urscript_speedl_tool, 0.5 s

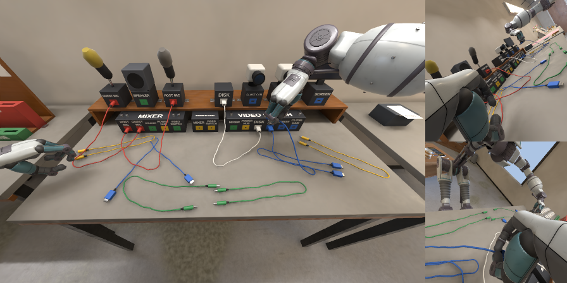R 231 318 425, -5 100 1, -81 -4 -58, 0, tips 24 46 133, 28 67 136, 9 55 86. L -510 412 303, 39 86 32, -68 50 -54, 9, tips 24 -37 133, 26 -79 136, 8 -54 93. Base. Head 0 45. Camera 479, 0 71 71, 100 0 0

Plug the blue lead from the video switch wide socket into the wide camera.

speedl(in_tool([-0.039, -0.195, 0.028, 0.02, -0.09, 1.10]), a=5) # right
rq_move(255) # right
set_thumb([0.000, 0.000, 0.000]) # right
set_index([0.000, 0.000, 0.000]) # right
set_middle([0.000, 0.000, 0.000]) # right
speedl(in_tool([0.000, 0.000, 0.000, 0.00, 0.00, 0.00]), a=5) # left
rq_move(236) # left
set_thumb([0.000, 0.000, 0.000]) # left
set_index([0.000, 0.000, 0.000]) # left
set_middle([0.000, 0.000, 0.000]) # left
set_base([0.000, 0.000, 0.000])
set_head([0.00, 0.00])
